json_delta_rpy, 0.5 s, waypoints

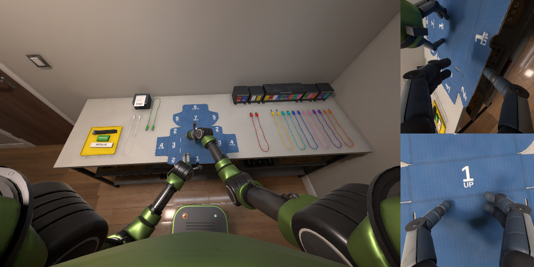R 625 35 822, 49 -5 -87, 1 -100 7, 60, tips 0 -39 145, 12 38 146, -12 38 146. L 425 74 853, 77 3 -64, -63 -18 -76, 59, tips 0 39 145, 12 -38 147, -12 -38 147. Base. Head 0 58. Camera 94 -1 1696, 53 0 -85, 0 -100 0

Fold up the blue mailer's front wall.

{"right": {"position": {"x": -5.4, "y": -1.8, "z": -21.6}, "rotation": {"roll": 0.2, "pitch": 1.3, "yaw": 0.3}, "grip": 0.50, "thumb": {"thumb_x": 0.0, "thumb_y": -5.5, "thumb_z": 0.6}, "index": {"index_x": 0.0, "index_y": 0.7, "index_z": 0.0}, "middle": {"middle_x": 0.0, "middle_y": -3.2, "middle_z": 2.0}}, "left": {"position": {"x": 31.5, "y": 8.1, "z": 38.0}, "rotation": {"roll": -11.1, "pitch": 3.7, "yaw": -2.4}, "thumb": {"thumb_x": 0.0, "thumb_y": -0.3, "thumb_z": 0.0}, "index": {"index_x": 0.0, "index_y": -0.1, "index_z": 0.0}, "middle": {"middle_x": 0.0, "middle_y": -0.1, "middle_z": 0.0}}, "head": {"pan": 0.1, "tilt": -0.1}}
